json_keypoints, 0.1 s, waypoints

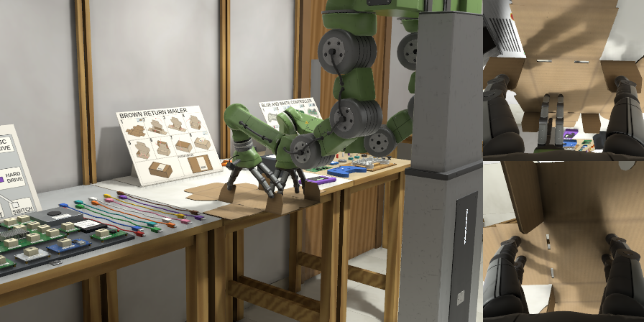R 461 -65 15, 0 0 -100, 0 100 0, 126, tips 19 -74 147, 18 74 147, -18 74 147, -18 -74 147. L 484 91 55, 0 -30 -95, 100 1 0, 126, tips 19 85 141, 18 -89 139, -18 -101 130, -18 101 131. Base. Camera -755 1527 500, 66 -73 -18, -74 -67 0
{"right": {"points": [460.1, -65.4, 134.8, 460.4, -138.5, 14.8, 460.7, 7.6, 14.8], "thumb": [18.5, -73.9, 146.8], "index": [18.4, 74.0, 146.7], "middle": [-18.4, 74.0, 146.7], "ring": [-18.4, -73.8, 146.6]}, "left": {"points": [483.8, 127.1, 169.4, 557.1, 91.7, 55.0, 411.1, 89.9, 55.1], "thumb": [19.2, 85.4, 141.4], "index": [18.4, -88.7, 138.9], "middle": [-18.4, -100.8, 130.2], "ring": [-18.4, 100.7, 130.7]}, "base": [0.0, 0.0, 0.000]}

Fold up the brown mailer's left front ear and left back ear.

{"right": {"points": [459.3, -65.4, 128.4, 459.1, -133.9, 8.4, 459.2, 3.0, 8.4], "thumb": [18.4, -69.4, 148.5], "index": [18.4, 72.6, 147.1], "middle": [-18.4, 72.4, 146.7], "ring": [-18.4, -70.7, 147.8]}, "left": {"points": [478.6, 102.3, 152.0, 558.2, 66.4, 41.9, 412.3, 64.6, 34.0], "thumb": [18.2, 85.1, 140.6], "index": [18.4, -88.4, 138.2], "middle": [-18.4, -100.3, 130.0], "ring": [-18.4, 101.0, 131.1]}, "base": [0.3, 0.4, 0.000]}
